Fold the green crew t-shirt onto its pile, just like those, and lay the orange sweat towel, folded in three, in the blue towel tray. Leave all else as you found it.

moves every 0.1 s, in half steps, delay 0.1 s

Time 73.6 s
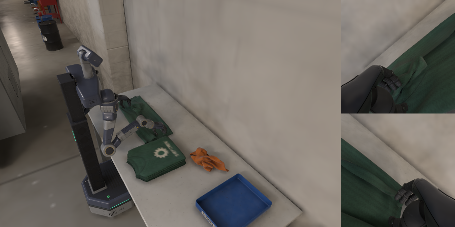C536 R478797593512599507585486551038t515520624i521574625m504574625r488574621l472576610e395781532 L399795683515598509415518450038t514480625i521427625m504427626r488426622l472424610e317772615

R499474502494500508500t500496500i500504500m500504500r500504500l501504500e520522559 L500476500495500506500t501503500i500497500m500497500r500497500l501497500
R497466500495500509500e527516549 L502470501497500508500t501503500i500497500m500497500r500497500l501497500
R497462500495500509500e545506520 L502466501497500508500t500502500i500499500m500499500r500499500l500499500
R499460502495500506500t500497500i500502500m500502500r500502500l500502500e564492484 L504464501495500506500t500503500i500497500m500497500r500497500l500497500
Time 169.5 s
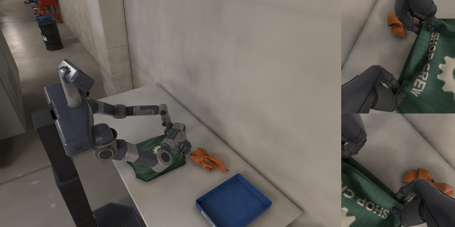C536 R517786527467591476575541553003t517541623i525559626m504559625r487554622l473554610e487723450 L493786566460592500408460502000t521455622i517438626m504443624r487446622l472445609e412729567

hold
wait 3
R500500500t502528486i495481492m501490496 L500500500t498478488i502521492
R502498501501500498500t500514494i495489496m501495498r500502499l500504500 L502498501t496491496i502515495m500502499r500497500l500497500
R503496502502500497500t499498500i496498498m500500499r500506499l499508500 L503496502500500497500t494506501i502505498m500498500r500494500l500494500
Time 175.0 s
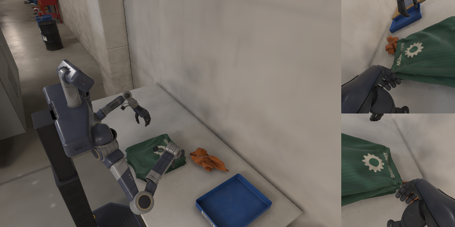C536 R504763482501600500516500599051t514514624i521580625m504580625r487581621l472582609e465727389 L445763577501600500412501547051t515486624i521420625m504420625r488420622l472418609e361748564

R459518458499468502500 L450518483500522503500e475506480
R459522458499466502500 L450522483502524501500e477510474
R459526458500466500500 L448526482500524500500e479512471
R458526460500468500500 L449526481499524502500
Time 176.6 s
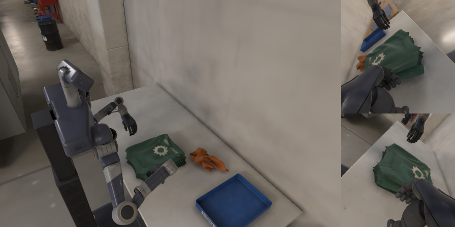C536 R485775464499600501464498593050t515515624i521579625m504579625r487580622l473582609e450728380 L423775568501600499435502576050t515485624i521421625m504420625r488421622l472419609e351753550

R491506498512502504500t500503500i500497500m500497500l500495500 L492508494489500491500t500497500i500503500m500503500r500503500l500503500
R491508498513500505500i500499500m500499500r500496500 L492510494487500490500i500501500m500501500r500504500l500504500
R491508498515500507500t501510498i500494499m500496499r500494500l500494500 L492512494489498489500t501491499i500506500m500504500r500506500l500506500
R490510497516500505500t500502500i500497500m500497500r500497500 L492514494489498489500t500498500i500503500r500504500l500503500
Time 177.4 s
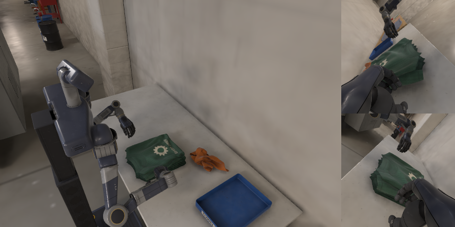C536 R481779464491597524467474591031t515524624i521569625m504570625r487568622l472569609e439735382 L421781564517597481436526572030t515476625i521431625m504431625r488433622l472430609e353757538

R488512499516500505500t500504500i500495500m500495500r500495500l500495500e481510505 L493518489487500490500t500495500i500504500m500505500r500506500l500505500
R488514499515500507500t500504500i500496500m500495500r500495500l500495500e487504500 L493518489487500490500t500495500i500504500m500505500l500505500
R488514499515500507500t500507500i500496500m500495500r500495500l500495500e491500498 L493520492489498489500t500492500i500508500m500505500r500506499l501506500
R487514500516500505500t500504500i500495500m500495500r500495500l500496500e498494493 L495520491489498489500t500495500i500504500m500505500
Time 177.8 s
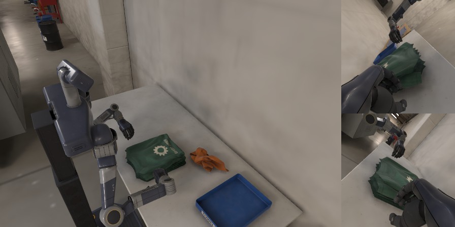C536 R479782464487593534468464588021t515528624i521564625m504565625r487563622l472564609e435736382 L420785562524593473438536570020t515471625i521435625m504436625r488438622l472436609e355758533

R487516500516500505500t500504500i500495500m500495500r500495500l500496500e503486487 L493520489487500490500t500495500i500505500m500505500l500504500
R487516500516502505500t500504500i500495500m500495500r500497500e506488489 L491522488487500490500t500496500i500504500m500505500l500502500
R489516501516502505500t500504500i500496500m500495500r500498500e504492495 L493524489489500489500t501492498i500504499m500501499r500502500l500502500e518504484
R489518501513502505500t500504500m500497500e503498500 L494524488487500487500t500497500i500503500m500502500e524504483
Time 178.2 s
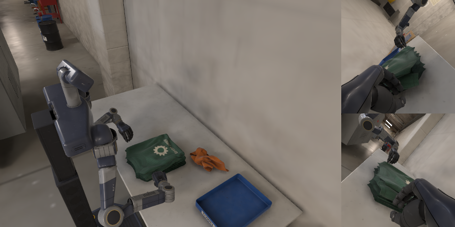C536 R476786465483587547471450582008t515535624i521558625m504558625r487557622l472559609e435734380 L419790559533587464442549565006t515463624i521442625m504442625r488442621l472440609e358759530

R486520502513500505500t500506498i500496499m500498499r500498500l500499500e500502503 L494526485487500490500t500495498i500502499l500502500e520502485
R485522503516500505500t499503500i500498500m500499500r500499500e499508507 L495528486487498490500t501490496i500506498m500504499r500501500l500501500e514502488
R485522503516502505500t500505498i500497499m500498499r500494500l501494500e498510509 L495528486489498489500t499498500i500504500m500505500r500504500l500505500e511502493
R485520503515502504500t500500501i500498500m500497500r500497500l501497500e497512510 L495528486490500490500t499502502i500501501l500505500e508502496
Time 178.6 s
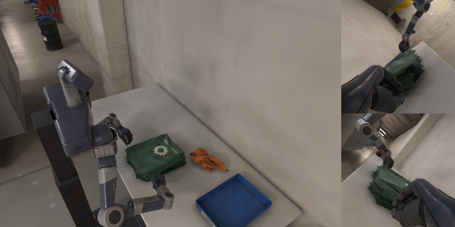C536 R474790466480580557474440575001t515539624i521555625m504555625r487555622l472557609e435735382 L419796556541580456446560559000t516457622i521446624m504445624r488444621l472443609e361759527

R486518502512500504500t500502501i500496500m500495500r500496500l500496500e496512512 L495526486491500493500t499502502i500502501m500503501r500504500
R489514504509500505500l500498500e503510510 L496520489492500494500t500498501i500504500m500503500r500503500
R490512503508500503500t500504500e505504504 L497514495494500495500t501494498i500503499m500502499
Rt501510497i500495498m500498499e504500501 L497508498t502483493i499509496m500505497
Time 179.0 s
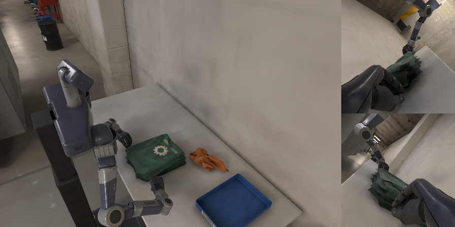C536 R472793467478575562476434571000t515540625i521552626m504551625r487551622l472554609e435737383 L418800553545575451449566555000t515459625i521447626m504449625r488449621l472447609e362759528

Rt502522491i499488495m500495497 Lt502480491i499511495m500506497
Rt503524489i499486494m500494497 Lt501490497i499507498m500503499
Rt502514494i499491497m500497499 Lt501499500i500503499m500501500
Rt501503498i500496498m500499500 Lt501500500i500502500
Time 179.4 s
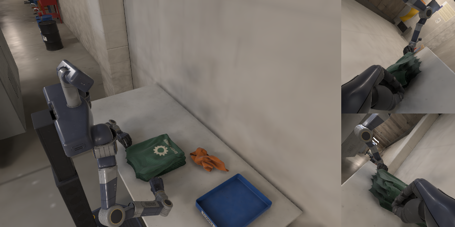C536 R471794467478574563476433570000t514545623i521553626m504550625r487551622l472553609e436737383 L418801553545574451449567555000t515457624i521447625m504450625r488449621l472447609e361759528

Rt501500499i500497499m501500500 Li500502499
L500500497m500501500
Re507494495 L501502496
R498500503 L503504492
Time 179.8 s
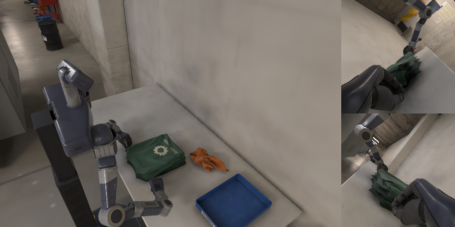C536 R471794467478574563476433570000t515542623i521552626m504550625r487551622l472553609e436737383 L419801553545574451449567555000t515458624i521447625m504450625r488449621l472447609e362759528

R496500505t500503499e511490493 L504506488
R493498505e511490493 L504506488
R493498505 L505504487
R494498508 L507502485t501497499i499503499
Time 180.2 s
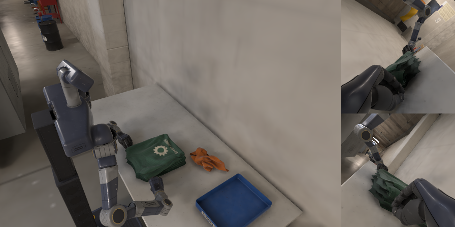C536 R471794469478574563476433570000t515542623i521552626m504550625r487551622l472553609e438735382 L420802550545574451449567555000t515458624i521447625m504450625r488449621l472447609e363760525

R494498508 L508500483
R492498507 L508498483t501491497i499506498m500502499r500504500l500504500
R491498508 L508498483t503479491i499512495m501505497
R493496509 L504498488t505468483i499519491m501508495
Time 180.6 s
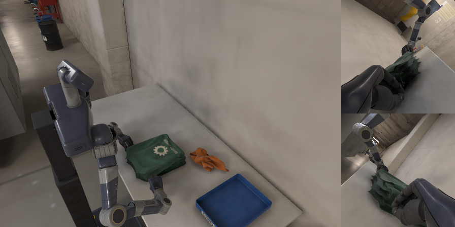C536 R469794470478574563476433570000t515542623i521552626m504550625r487551622l472553609e437736382 L423802546545574451449567555000t515455623i521448625m504451625r488453621l472450609e366760522

R493496509 L502496491t505469483
R494496508 L501490496i499519491
R493496505 L501486496
R493496505 L501482496
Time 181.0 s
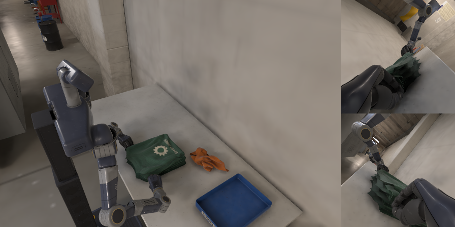C536 R468793472478574563476433570000t515542623i521552626m504550625r487551622l472553609e437736382 L423800545545575451449567555000t514452622i520447626m504451624r488453621l472451609e368760519

R495498506 L500478497
R495498506r500496500l500498500 L500478497e497498495
R495496506t502515495i499491497m500496499l500496500 L500482497e491498495
R494494508t504527487i498484493m500493496 L501480496e489500494
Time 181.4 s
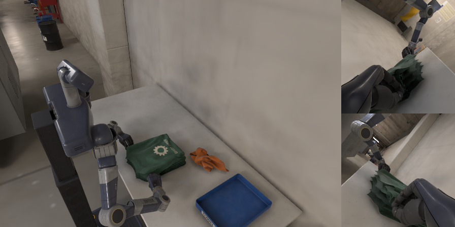C536 R468793474478574563476433570000t515544623i521552626m504549625r487548622l472550609e437736383 L423796545545575451449567555000t514452622i520447626m504451624r488453621l472451609e368759518

R491492508t505533483i498481491m500492496e506492492 L501476496e491500493
R490492510e510488490 L501478493e493500492
R491492511t505528485e511488493 L501482493e495498493
R490492513i497480491m502492496e509492495 L502486494
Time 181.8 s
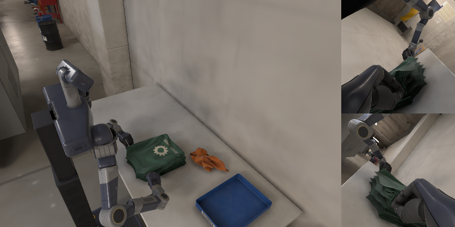C536 R466791476478574563476433570000t514549622i522551626m503549624r487547622l472549609e438734381 L424792544545575451449567555000t514452622i520447626m504451624r488453621l472451609e367759516

R490494513t506527485e504496498 L505488491
R489494514i497480490 L504490488
R488494516m500491495 L505492487500500497500
R486496517t505528484 L505494484
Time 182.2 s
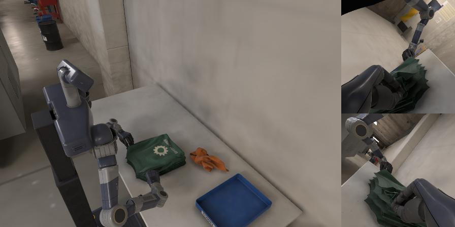C536 R465790478478575563476433571000t513549622i522547624m503549625r487547622l472549609e439734381 L425790542546574451450567555000t513453622i520449625m504450624r488453621l472451609e366759515

R486498517i497484492 L508496481
R488500516 L509500482
R491500511t506526485m502492496 L507502485
R494500508i497482491 L504504488
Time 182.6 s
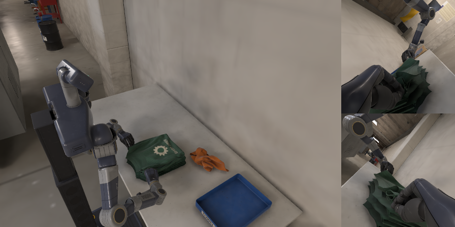C536 R463789481478574563476433570000t513550622i522550625m502549624r487547622l472549609e438735382 L427789539546574451450567555000t514451622i521447626m504451624r488453621l472451609e365759513

hold
hold
hold
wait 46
R502500494 L493502505
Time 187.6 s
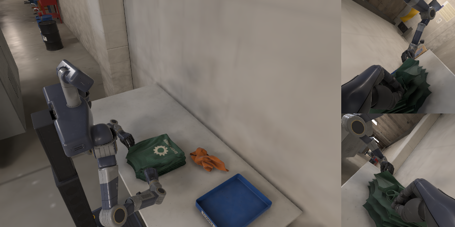C536 R463789482478574563476433570000t513550622i522549625m502549624r487547622l472549609e438735382 L427789539546574451450567554000t514451622i521447626m504451624r488453621l472451609e365759512

R507498488 L490502513
R511498483 L489500517t505474485
R509498482 L488498519
R508496483e506490492 L485498519
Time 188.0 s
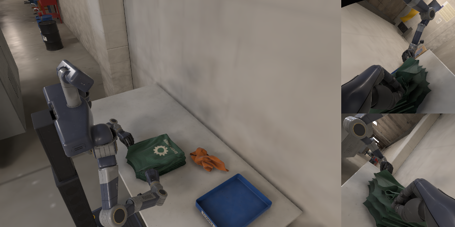C536 R465789478478574563476433570000t513550621i522549625m502549625r487547622l472549609e438734381 L425789542546574451450567554000t514451622i521447626m504450624r488453621l472451609e366759515

R507496485t505520490i498485494m502493497 L488498519e493502515
R507496488498500499500t506524486i497483492m503492496 L492498514500500503500e489502514
R507496488t507526485i498481490m503491495 L495496513502500504500e490500513
R506496489498502499500i500479490 L493494515503498502500e494500511
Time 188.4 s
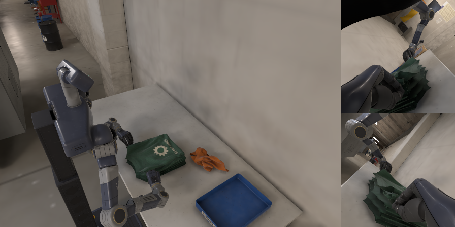C536 R467788475479575563476434571000t514550622i522549625m505550625r487547622l472549609e439732380 L423788545545575452448566555000t514451622i521447626m504450624r488453621l472451609e365759517

R506496489496502499500i497482491m500489495 L493494515e495500509
R508494486493502499500t505524486i497484492m500490495 L492494517505496504500t505476486i499519491m500507496r500499500e497502508
R514490483487506497500t503511494i499493497m500497498r500504500l500504501 L493490522510494510500t503489494i500510496m500502499r499496500l500496500e500500503
R518486481481508495500t501492500i501505501m500505500r500510501l500508501 L492488527513492515500t501507500i501499499m500494500r499490501l500493500
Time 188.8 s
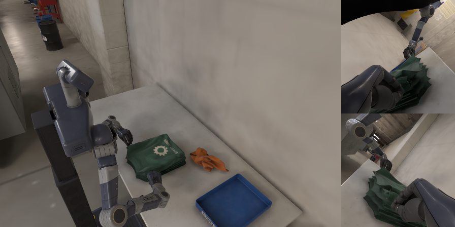C536 R470787472482580557478440577000t514550621i522550625m504551625r487549622l472551609e440729377 L422787550542580457443560556000t514452622i521446626m504450624r487451621l472449609e364759519

R519484482479508494500t500484501i502509501m499508500r500510500l500510501 L492484527515492517500t500514502i501494501m499491502r500490501l500492500
R518482484478508496500t499484502i501509501m499509501r500508500l500506500 L493484528515492517500t500515502i501493500m499491501r500492500l500491500
R520482485477510494500t500486502i501509501m499508501r500505499l500505499 L496482528515490517500i500494501m500494501r500495500
R521480486478510493500t500493501i500506501m500505501r500504500l500505499 L499480527515490517500t500506501i500496500m501496500r500496500l500494500
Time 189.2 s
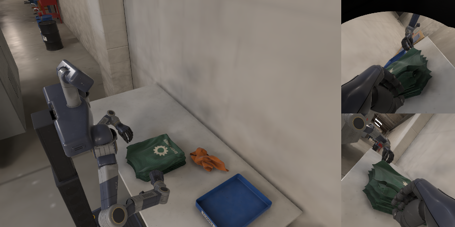C536 R475784468489589543481455587011t513534623i524560626m502560626r487559621l472560609e442720372 L421784557534589469432545558012t514467624i522439626m503440625r487441622l472439609e366759520

R521478489479508494500i499503500m501503500r500503500 L500480526515492517500i499498500r500497500
R522478492478508496500t501497501i498503500m501503500r500503500l500504500e534448486 L503478525515492517500t500502500i499498499m500497500r500497500l500496500
R521476493478510496500e540438488 L506476525515492517500m500498500
R521474496481508495500t501498501i499502500m500502500r500503500l500503500 L507476523513492515500t501502501i500498500m500498500r500497500l500497500e515500514
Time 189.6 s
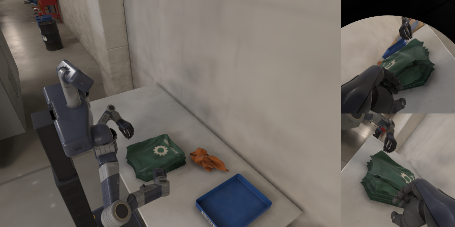C536 R481779465494596529486471595018t514530624i522564627m503563626r487563621l472565609e449709369 L422779563523595481424530558017t514469624i521437625m504437625r487437622l472435609e371760522

R520476498481508495500i500501499 L507478521512492514500e508500516
R516480500484508495500i499501499r500502500l500502500 L505480517510492513500i500498500m500498500r500498500
R510482500488506496500t501499500m501501499 L507482513510494510500t500501500l500499500
R507488501491504498500 L504488508
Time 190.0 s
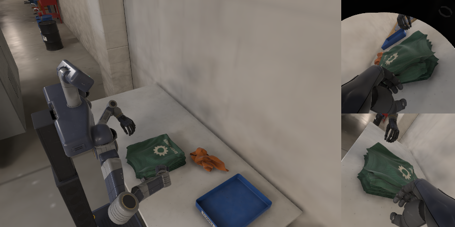C536 R485775465498598518490482598021t515529624i521565626m504564625r487565621l472567609e457697369 L423775567515598490419518555020t515471625i521435625m504435626r487435622l472433609e374760525

R502494501 L500494503503500502500
L500498500502500501500
hold
hold
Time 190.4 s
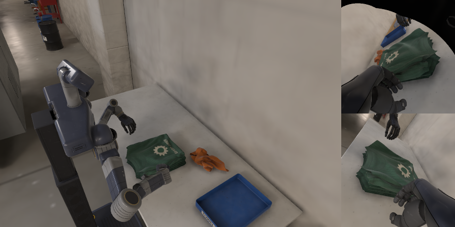C536 R485775465498599517490483598021t515529624i521565626m504565625r487565621l472567609e458695370 L424775567514599490418517555021t515471625i521435625m504435626r487435622l472433609e374759525

hold
L502498501
L508494503498498499500
L515488504500496497500
L522482504501496498500e503500512
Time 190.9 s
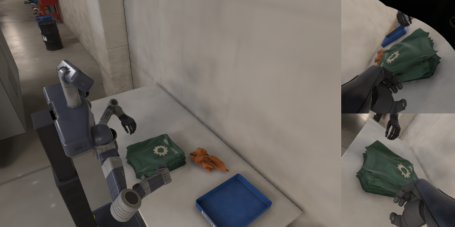C536 R485775465498599517490483598021t515529624i521565626m504565625r487565621l472567609e458696370 L425774567515598490418518554021t515471625i521435625m504435626r487435622l472433609e375759526

L528476507501494498500e505500517
L534472509501492496500e511498519
L539466508499492494500e514498521
L544460509501490496500e516496525
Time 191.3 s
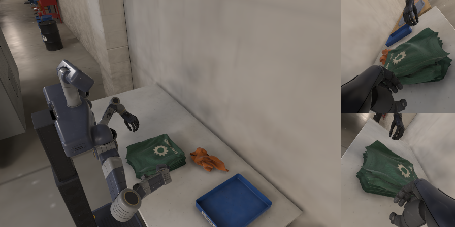C536 R485775465498599517490483598021t515529624i521565626m504565625r487565621l472567609e458696370 L434767569518598491416520550021t515471625i521435625m504435626r487435622l472433609e377759530

L548454510501488496500e515494530
L549450508499488494500e516494535
L549446508499488494500e516492538
L549442505499488494500e514490541
